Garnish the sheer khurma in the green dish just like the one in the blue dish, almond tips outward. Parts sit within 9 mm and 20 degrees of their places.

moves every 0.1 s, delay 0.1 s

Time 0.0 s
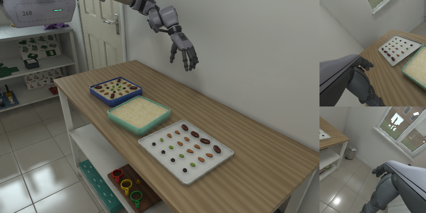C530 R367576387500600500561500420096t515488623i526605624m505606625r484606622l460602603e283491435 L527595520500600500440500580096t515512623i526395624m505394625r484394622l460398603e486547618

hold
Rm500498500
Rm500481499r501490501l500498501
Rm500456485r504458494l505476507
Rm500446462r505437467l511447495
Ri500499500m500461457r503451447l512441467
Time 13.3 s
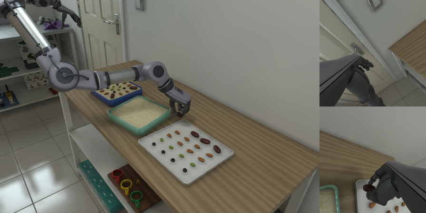C530 R523630472500600500600500499006t515531624i522561626m505544569r488541561l473538555e422580446 L361586663500600500420500441096t515512623i526395624m505394625r484394622l460398603e263537623

R457494538500507500500
R457498538500507500500
R458500538500508501500
R457502538500508501500
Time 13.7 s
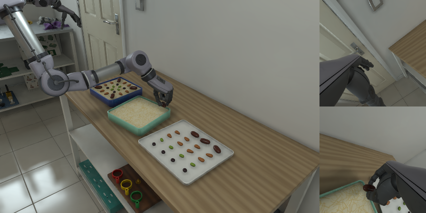C530 R506628487501600500599499489006t515531624i522561626m505543568r488541561l473539555e410588452 L361586663500600500420500441096t515512623i526395624m505394625r484394622l460398603e263537623

R459502538500507501500
R458503537500507501500
R459504537500507500500
R464507532500506500500
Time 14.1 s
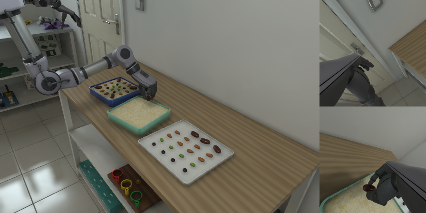C530 R489628503500600500598500478006t515531624i522561626m505543568r488541561l473539555e396593469 L361586663500600500420500441096t515512623i526395624m505394625r484394622l460398603e263537623

R472508525500505501500
R485506514
hold
hold
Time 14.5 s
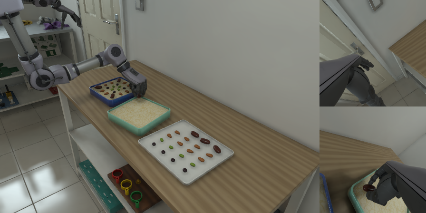C530 R479631512500600500596500472006t515531624i522561626m505543568r488541561l473539555e384594481 L361586663500600500420500441096t515512623i526395624m505394625r484394622l460398603e263537623

hold
R500507499
R500512498
R500514498
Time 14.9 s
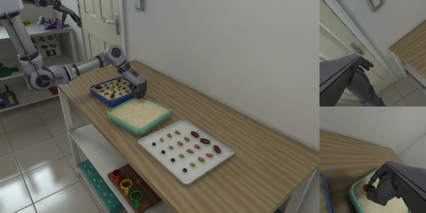C530 R479633511500600500596500472006t515531624i522561626m505543568r488541561l473539555e384594481 L361586663500600500420500441096t515512623i526395624m505394625r484394622l460398603e263537623

R500510499t501503499i499496498
R500506500t501501500i500499500
R500503500t500499500i500501500
hold
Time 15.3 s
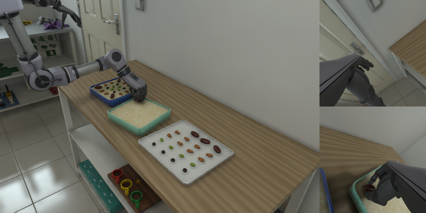C530 R479636511500600500596500473007t515530624i522562626m505543568r488541561l473539555e384594480 L361586663500600500420500441096t515512623i526395624m505394625r484394622l460398603e263537623

Rt500499500i500501500
Rt500499500i500501500
Rt500497500i500503500
Rt500496500i500504500
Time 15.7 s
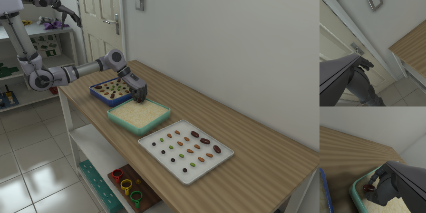C530 R479636511500600500596500473009t515529624i522563626m505543568r488541561l473539555e384594480 L361586663500600500420500441096t515512623i526395624m505394625r484394622l460398603e263537623

Rt500498500i500504500m500500502r500499502l500500502
Ri500502500m500500504r500499504l500499503
Rt500501500m500500504l500499503
R500498500i500499500m500500503r500500503
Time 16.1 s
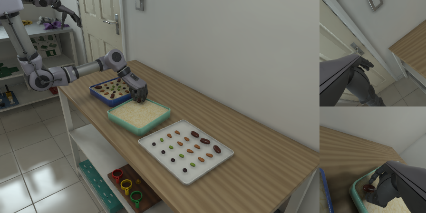C530 R479636511500600500596500473014t515526624i522567626m505543571r489540564l473538557e384594480 L361586663500600500420500441096t515512623i526395624m505394625r484394622l460398603e263537623

R500489500m500500502l500500501
R502481498t500501500i500499500l500500501
R509481487501497499500
R517486472500494500500
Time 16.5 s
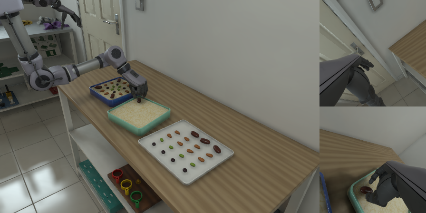C530 R480631511500600500596500473012t515527624i522566626m505543574r489540566l473538559e384594480 L361586663500600500420500441096t515512623i526395624m505394625r484394622l460398603e263537623

R523491460500493500500
R526494456500492500500
R526498454500492500500
R527499453500492500500
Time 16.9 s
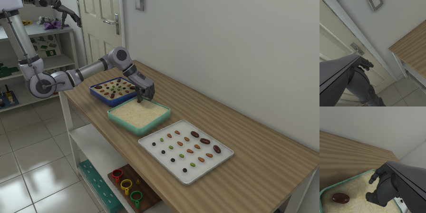C530 R489628494500600500599500483012t515527624i522566626m505543574r489540566l473538559e393594463 L361586663500600500420500441096t515512623i526395624m505394625r484394622l460398603e263537623

R527500454500492500500
R528500454500492500500
R527501455500492500500
R527501455500492499500
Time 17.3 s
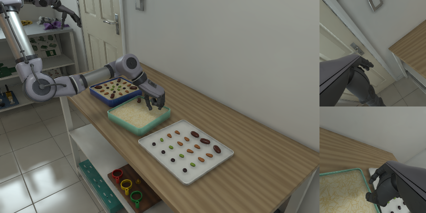C530 R501628475500600500600500495012t515528624i522566626m505543574r489540566l473538559e403586439 L361586663500600500420500441096t515512623i526395624m505394625r484394622l460398603e263537623

R526505455500492499500
R525508458500492500500
R521512464500493500500
R516514473500495499500
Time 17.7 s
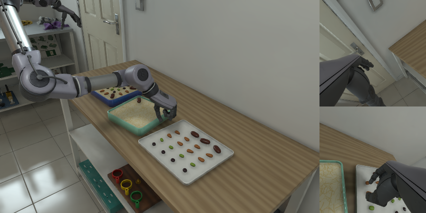C530 R511630457499600500600501507012t515528624i522566626m505543574r489540566l473538559e411575423 L361586663500600500420500441096t515512623i526395624m505394625r484394622l460398603e263537623

R508511485
hold
R501500500500500500500
hold
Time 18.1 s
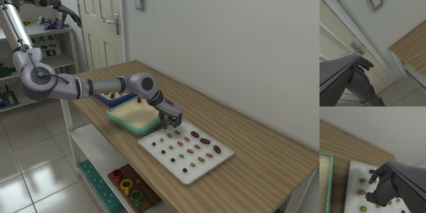C530 R514634452500600500600500510012t515528624i522566626m505543574r489540566l473538559e414572421 L361586663500600500420500441096t515512623i526395624m505394625r484394622l460398603e263537623

hold
R499516502499498500500
R498530503499496500500
R498529504500496500500
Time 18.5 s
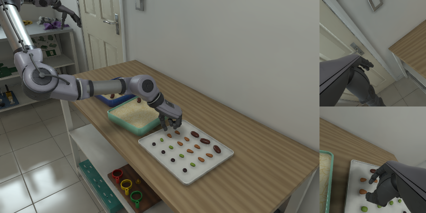C530 R514638452500600500599500512012t515528624i522566626m505543574r489540566l473538559e414573423 L362586663500600500420500441096t515512623i526395624m505394625r484394622l460398603e263537623

R500516501t500502500i500496500
R501506499t500505500i499493500
R500503499i499493499
Rt500505500i499493499
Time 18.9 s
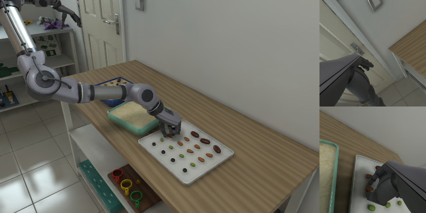C530 R514644452500600500599500514006t515531624i522561626m505543574r489540566l473538559e413577428 L361586663500600500420500441096t515512623i526395624m505394625r484394622l460398603e263537623

Rt500504500i499494500
R500501500t500505500
Rt500503499i500498499
Rm500500498r500500499l500500499
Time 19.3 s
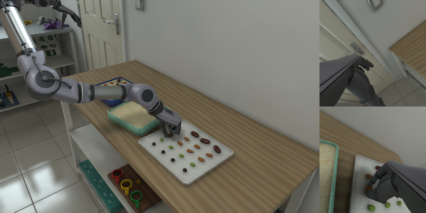C530 R514644452500600500599500514002t515533625i521556626m505543574r489540566l473538559e413577428 L362586663500600500420500441096t515512623i526395624m505394625r484394622l460398603e263537623

Rr500500498l500500498
R499500500m500500498
R499494500
R499486501
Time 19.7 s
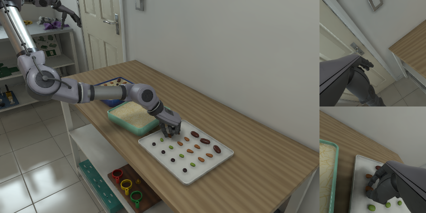C530 R514644452500600500599500514002t515533624i521557626m505543572r489540564l473538557e413577428 L361586663500600500420500441096t515512623i526395624m505394625r484394622l460398603e263537623

R495475505500495500500
R487470512500490500500
R477471520500487500500
R470477527500486501500
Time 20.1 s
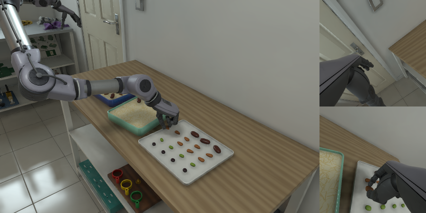C530 R510634456501600499597499523002t515533624i521557626m505543572r489540564l473538557e412573421 L362586663500600500420500441096t515512623i526395624m505394625r484394622l460398603e263537623

R466487531501485501500
R465496532501485501500
R469504528501487500500
R476507522500489500500
